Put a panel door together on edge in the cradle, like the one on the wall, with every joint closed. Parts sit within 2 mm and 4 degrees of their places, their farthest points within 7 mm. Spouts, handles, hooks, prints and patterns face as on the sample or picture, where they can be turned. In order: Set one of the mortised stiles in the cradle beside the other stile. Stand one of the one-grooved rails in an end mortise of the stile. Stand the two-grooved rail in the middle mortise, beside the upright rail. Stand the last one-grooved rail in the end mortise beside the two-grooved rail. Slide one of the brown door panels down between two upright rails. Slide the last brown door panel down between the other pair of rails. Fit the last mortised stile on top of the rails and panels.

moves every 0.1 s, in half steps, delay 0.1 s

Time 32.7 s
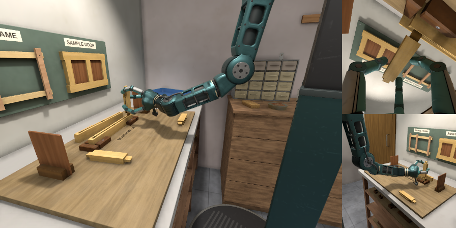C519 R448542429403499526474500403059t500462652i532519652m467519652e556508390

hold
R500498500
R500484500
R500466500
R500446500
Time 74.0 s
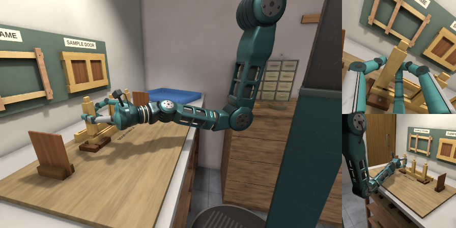C519 R435542377402500522522502598023t500460653i508505652m492505652e560550388

R499498496501502502500t500487500i521512501m477513500
Rt500491500i522513501m478513501
Rt500498500
R499500498500502500500t500503500m494504500
Rt500505500m498501500
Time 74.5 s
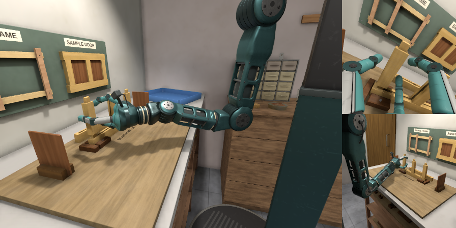C519 R434542377403500523523501597065t500450653i531518653m469518653e560550388

R499500498502502499500t500505500
R500500497t500505500
R500498497t500504500
R500500497501502502500t500504500
Rt500504500
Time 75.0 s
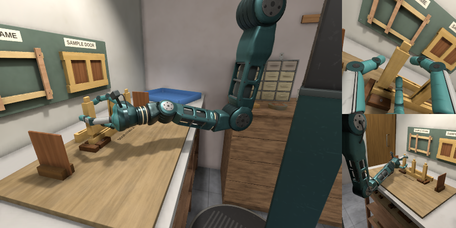C519 R434542376403500525525500597062t500456653i532519653m468519653e559550388

R497500497t500505500
hold
R499500498
R500500497
hold
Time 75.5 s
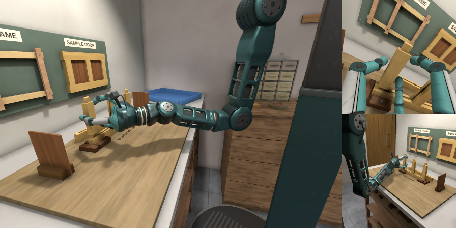C519 R434542376403499525525500597058t500462653i532519653m468519653e559550388

hold
R499500498
hold
R500498500
R500484500
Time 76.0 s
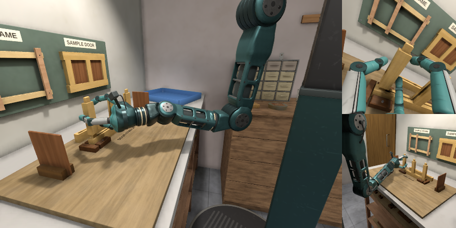C519 R434542375403499525525500597058t500462653i532519653m468519653e559550388

R502466499
R502446499
R500432500
R498436504
R501446510
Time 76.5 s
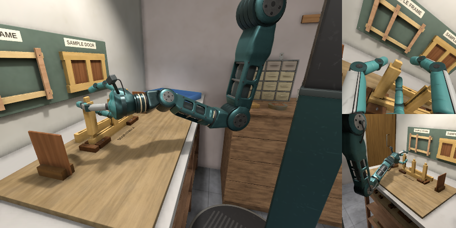C519 R434529375403499525525500597058t500462653i532519653m468519653e557550388

R501464523
R501482536
R500496537
R500506531
R500506518
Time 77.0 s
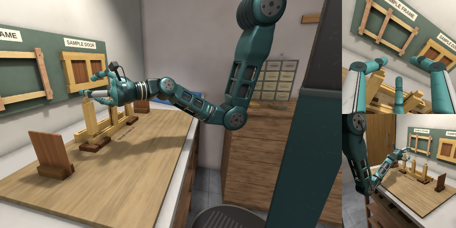C519 R434524383403499525525500597058t500462653i532519653m468519653e555549389

hold
hold
hold
R499510498
R499518498
R500524500499500498500
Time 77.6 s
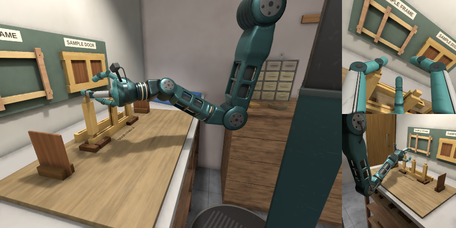C519 R434525384403499525525500597058t500462653i532519653m468519653e556550389

R501530502
R500542500
R499548498
R497556497
R496560498
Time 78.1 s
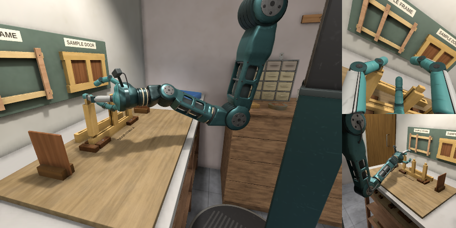C519 R434528384403497526526503597058t500462653i532519653m468519653e557550389

R495554497
Rt500501499
hold
Rt500502499
hold
hold
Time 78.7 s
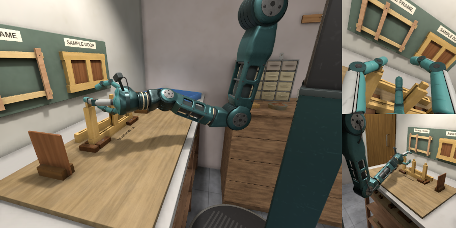C519 R434531384404497526526505596059t500462652i532519653m468519653e558550389

R497524497
R496504495511498491500t500503500i497498500m503499500
R492478491516496491500t500508500i492495500m507496500
R493456485523494493500t500511500i490494500m510494500
R493452482530494495500t500501500i497498499m503498499
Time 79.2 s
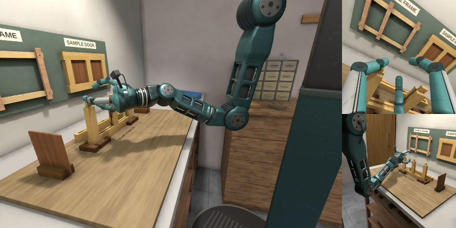C519 R433526383403499523523495597045t500469652i526515653m473515653e555550389

R493468480536492493500t500507498i490494496m510494496
R489484478538490492500t500502500i497499500m502499500
R486494478538488492500t500503501m502499501
R485500479536488493500t500500501i502501501m497502502
R488502479535488492500t500506498i492495497m508495497
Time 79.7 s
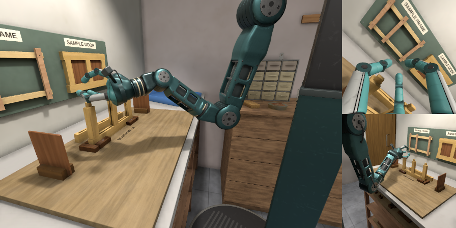C519 R430521376401499514513462591035t500473652i522513652m478513652e547548388

R489504481536488490500t500502500i500500501m501500500
R489502481536488490500t500503499i496497499m505497499
R486504480535488492500t500498502i504502502m497502502
R486504480535488492500t500499501
R488504479535488492500i503502501
